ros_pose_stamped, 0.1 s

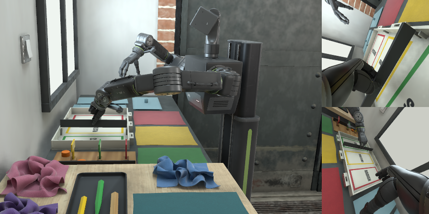R 353 -321 212, 0 0 -100, 90 44 0, 81, tips 13 -10 103, 18 89 104, 3 90 105, -11 90 102, -24 88 86. L 568 -9 63, 42 -17 -89, 21 97 -9, 0, tips 12 -33 103, 19 -45 105, 5 -45 104, -9 -36 47, -18 -35 43. Base. Camera 679 1437 501, -26 -93 -25, -96 26 3
right_pose: {position: {x: 0.3530, y: -0.3211, z: 0.2124}, orientation: {x: 0.531, y: 0.848, z: 0.001, w: 0.001}}
right_gripper: {position: 0.0806}
right_thumb: {thumb_x: 0.0125, thumb_y: -0.0104, thumb_z: 0.1033}
right_index: {index_x: 0.0177, index_y: 0.0890, index_z: 0.1043}
right_middle: {middle_x: 0.0033, middle_y: 0.0896, middle_z: 0.1053}
right_ring: {ring_x: -0.0105, ring_y: 0.0899, ring_z: 0.1022}
right_little: {little_x: -0.0237, little_y: 0.0879, little_z: 0.0858}
left_pose: {position: {x: 0.5683, y: -0.0088, z: 0.0626}, orientation: {x: 0.093, y: 0.968, z: -0.066, w: 0.222}}
left_gripper: {position: 0.0000}
left_thumb: {thumb_x: 0.0125, thumb_y: -0.0326, thumb_z: 0.1034}
left_index: {index_x: 0.0191, index_y: -0.0446, index_z: 0.1050}
left_middle: {middle_x: 0.0049, middle_y: -0.0446, middle_z: 0.1044}
left_ring: {ring_x: -0.0086, ring_y: -0.0360, ring_z: 0.0473}
left_little: {little_x: -0.0181, little_y: -0.0350, little_z: 0.0427}
base: {forward: 0.0000, left: 0.0000, turn_left: 0.000}

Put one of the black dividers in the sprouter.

right_pose: {position: {x: 0.3529, y: -0.3212, z: 0.2124}, orientation: {x: 0.531, y: 0.848, z: 0.001, w: 0.001}}
left_pose: {position: {x: 0.5680, y: -0.0090, z: 0.0537}, orientation: {x: 0.093, y: 0.968, z: -0.066, w: 0.222}}
left_gripper: {position: 0.0005}
left_thumb: {thumb_x: 0.0173, thumb_y: -0.0686, thumb_z: 0.0804}
left_index: {index_x: 0.0149, index_y: -0.0253, index_z: 0.0944}
left_middle: {middle_x: 0.0038, middle_y: -0.0266, middle_z: 0.0922}
left_ring: {ring_x: -0.0089, ring_y: -0.0354, ring_z: 0.0470}
left_little: {little_x: -0.0178, little_y: -0.0350, little_z: 0.0426}
